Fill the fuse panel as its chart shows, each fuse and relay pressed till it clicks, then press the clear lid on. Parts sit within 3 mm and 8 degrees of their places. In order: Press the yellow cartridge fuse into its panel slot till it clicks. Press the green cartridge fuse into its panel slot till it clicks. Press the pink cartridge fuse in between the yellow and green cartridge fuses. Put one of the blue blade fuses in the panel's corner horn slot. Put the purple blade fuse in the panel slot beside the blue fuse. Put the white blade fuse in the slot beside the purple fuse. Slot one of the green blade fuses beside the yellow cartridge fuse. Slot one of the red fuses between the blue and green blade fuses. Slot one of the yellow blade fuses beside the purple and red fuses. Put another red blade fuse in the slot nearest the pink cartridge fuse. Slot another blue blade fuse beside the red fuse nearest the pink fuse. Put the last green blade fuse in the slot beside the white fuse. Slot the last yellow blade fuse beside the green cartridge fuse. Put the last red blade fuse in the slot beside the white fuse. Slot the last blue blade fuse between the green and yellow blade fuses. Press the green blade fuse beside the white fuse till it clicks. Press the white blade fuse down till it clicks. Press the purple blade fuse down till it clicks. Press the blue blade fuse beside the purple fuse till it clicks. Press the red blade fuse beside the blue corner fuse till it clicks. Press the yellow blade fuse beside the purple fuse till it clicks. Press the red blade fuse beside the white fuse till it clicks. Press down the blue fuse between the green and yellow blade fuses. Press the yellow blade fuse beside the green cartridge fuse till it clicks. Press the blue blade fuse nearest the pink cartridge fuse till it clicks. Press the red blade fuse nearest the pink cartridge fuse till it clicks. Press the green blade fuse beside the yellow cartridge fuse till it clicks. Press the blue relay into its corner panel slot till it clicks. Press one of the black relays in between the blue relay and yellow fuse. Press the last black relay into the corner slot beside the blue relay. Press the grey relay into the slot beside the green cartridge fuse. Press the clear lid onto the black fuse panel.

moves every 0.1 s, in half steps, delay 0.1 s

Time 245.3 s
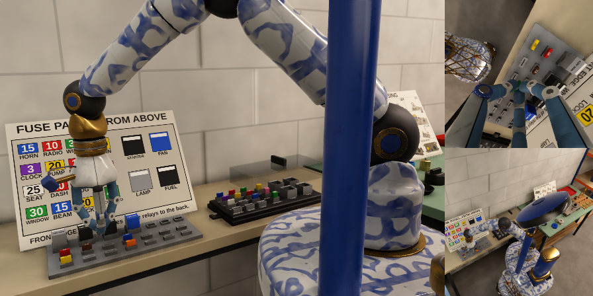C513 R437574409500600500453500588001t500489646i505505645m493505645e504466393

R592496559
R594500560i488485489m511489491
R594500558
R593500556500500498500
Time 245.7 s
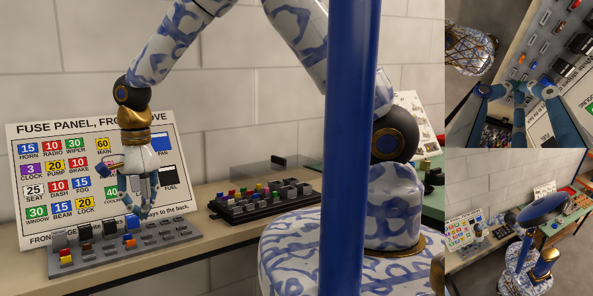C513 R456572421499600500453500588001t500489646i505504645m493505645e515458397

R594500558
R592500559
R592500559
R594500558
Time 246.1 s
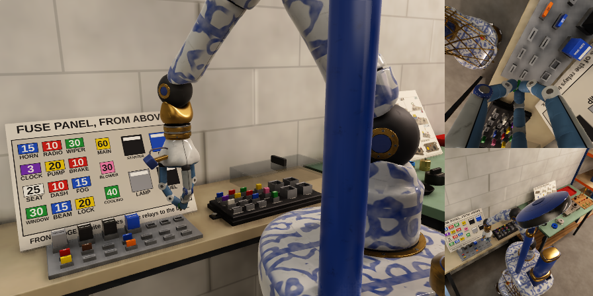C513 R477573435499600500453500588001t500489646i505504645m493505644e528452403

R594500558t500517490i489484489m510489492
R587504556
R580508551500500498500
R565518540
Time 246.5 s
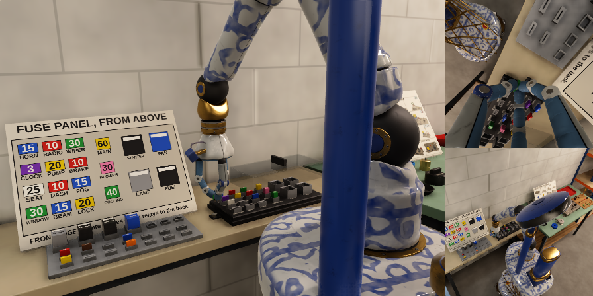C513 R494573446499600500453500588001t500489646i505504645m493505644e534451405

R548526530
R524528515t500518490i490484490m509489493
R507522504
R500512500
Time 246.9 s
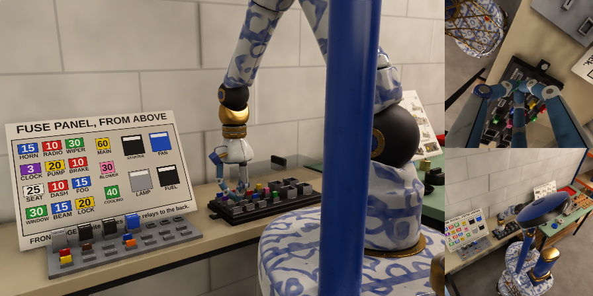C513 R505578453500600500453500588001t500489646i505504645m493505645e535452410

R500504500
hold
Rm508489493
hold
R500502502t500518489i491483490m507489493
R500504502
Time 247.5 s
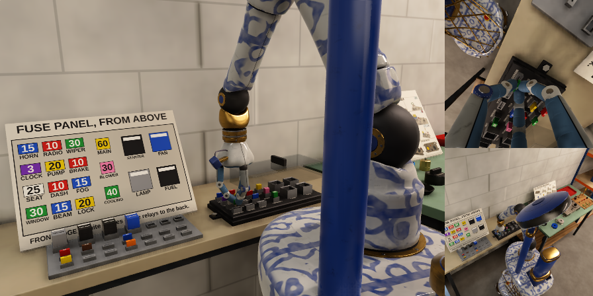C513 R505579453500600500453500588001t500489646i506504645m493504645e534453411

R500506502
R500506500
R500510500
R500512500
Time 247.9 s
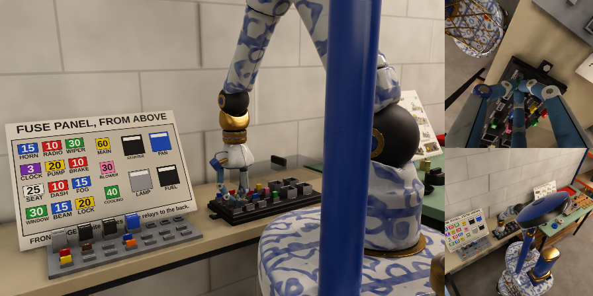C513 R505580453500600500452500588002t500488646i506504645m493504645e533453412

R500514500
R500516500t500519489i491484490m506489494
hold
R502512501
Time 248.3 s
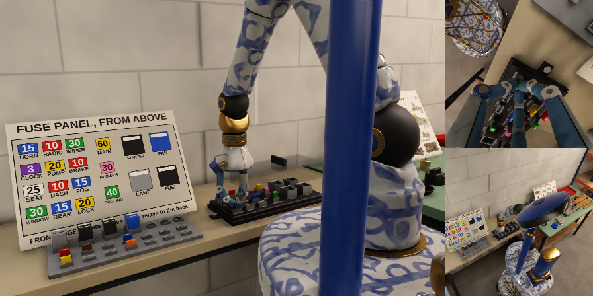C513 R504582453500600500452500588001t500489646i506503645m493504644e532454413

Rt500517491i484490488m515491490
hold
hold
R500502502
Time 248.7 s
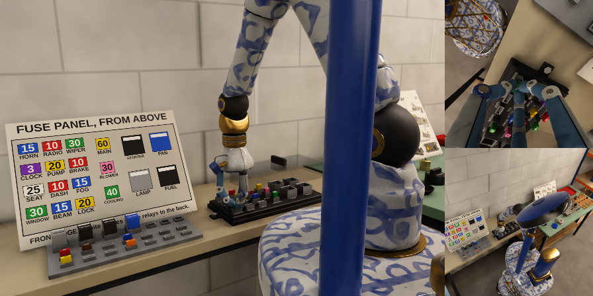C513 R505582453500600500452500588001t500489646i505504645m494504644e532454413

R500494500
R500494500
R498494500
R498500500
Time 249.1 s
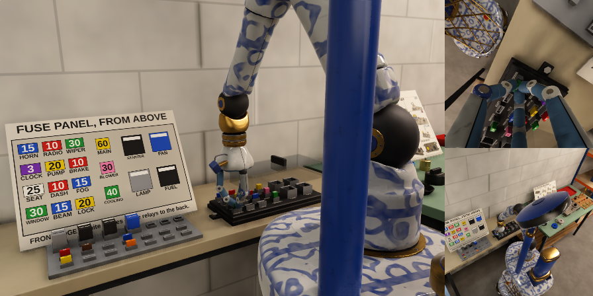C513 R505582453500600500453500588001t500489646i505504645m494505644e533454413

R498506500
R500510502
R500514502
hold
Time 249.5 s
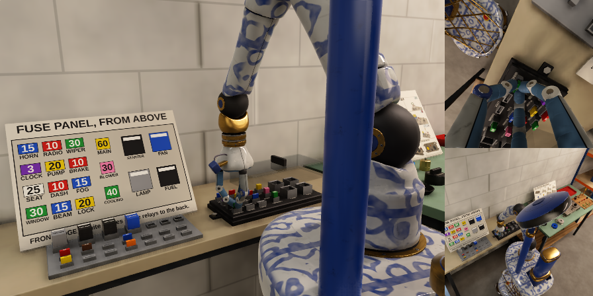C513 R504582453500600500453500588001t500489646i505504645m494505644e532454413

hold
hold
R500506500t500508496i492494495m508495495
R500504500t500499500i499500500m501500500
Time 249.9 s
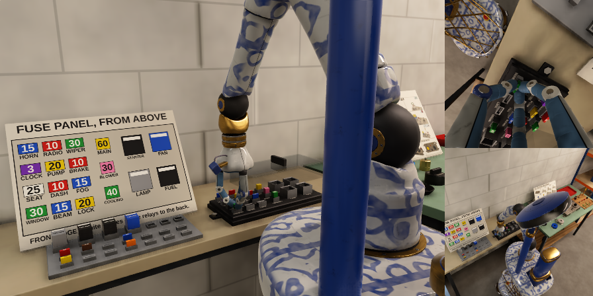C513 R504582453500600500452500588001t500489646i505504645m494505644e532454413

R500500502i501500500m499500500
R500494500t500499500i501501500m499501500
R498478499t500499500i502501500m498501500
R493464496t500498499i502501499m498501499
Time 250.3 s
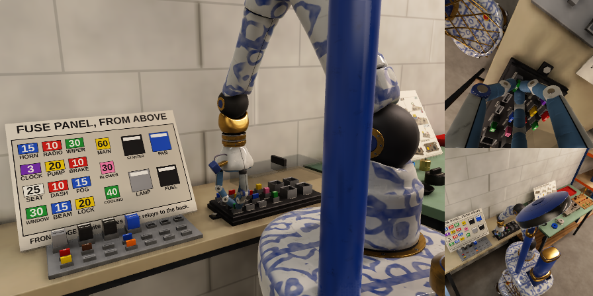C513 R504581453500600500453500588006t500486646i507506645m492506645e533453412

R466460479t500493499i509504500m493503500
R438464461t500493500i510504501m492504501
R416476448m493503502
R408490441t500498501
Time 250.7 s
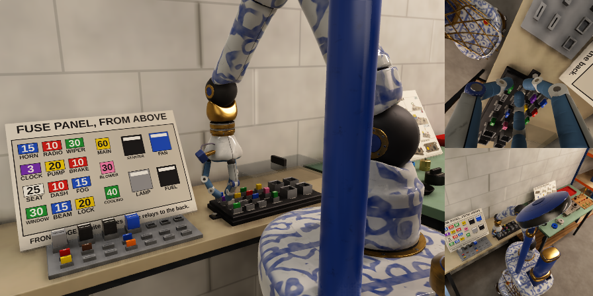C513 R495574447500600500453500588020t500480646i515509645m486509645e534451407

R403498438i502501501m497501501
R401500439e451514476
R401500439
R401500439i501500500
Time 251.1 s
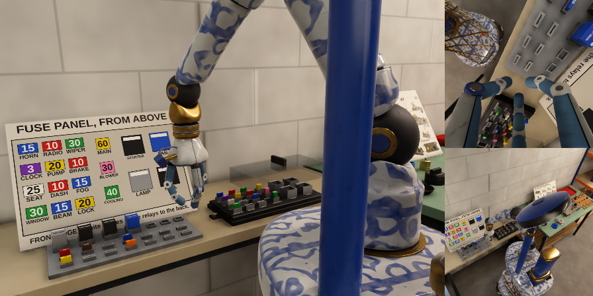C513 R475573434501600500453500588025t500479647i517510647m482510646e526453402

R404500440
R404500440
R402500441
R401500439500500502500
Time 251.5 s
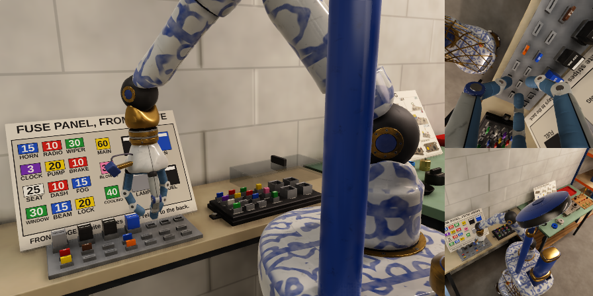C513 R455573421501600500453501588026t500479647i518510646m482510646e515458398

R401498439
R404500440
R408504441
R411508445
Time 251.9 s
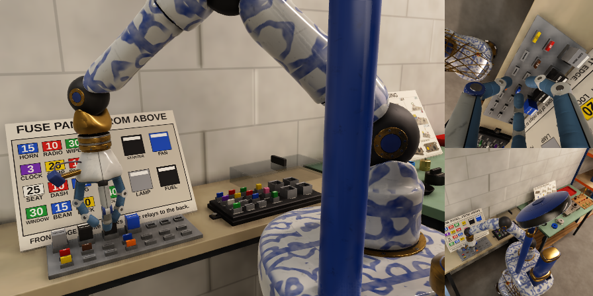C513 R434573408501600500453501588026t500479647i518510646m482510646e503467393

R426518454
R447528467
R471530482
R488524493
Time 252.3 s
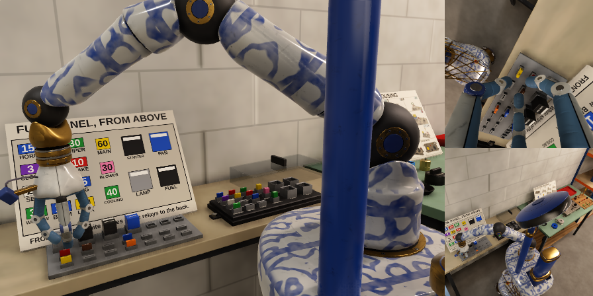C513 R420578399501600500453501588026t500479647i518510646m482510646e492479389

R498514499
hold
R500500502
hold
R500502500t500503500i498499500m502499500
